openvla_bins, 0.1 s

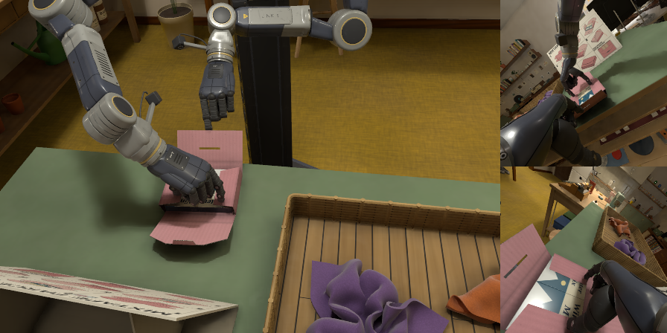R -104 56 848, 9 64 76, 97 13 -22, 54, tips 15 0 124, 15 94 125, 6 43 74, -10 40 66, -21 39 60. L -84 -100 976, 5 88 48, 13 -48 87, 57, tips 15 3 124, 16 -93 127, 6 -44 74, -10 -40 66, -21 -39 60. Base. Camera 661, -8 -71 -70

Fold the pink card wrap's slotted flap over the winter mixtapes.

128 128 128 128 128 128 147 128 128 128 128 128 128 128 128 128 128 128 128 128 128 128 127 133 121 128 128 128 162 128 128 128 128 128 127 128 128 128 128 128 128 128 128 128 128 128 128
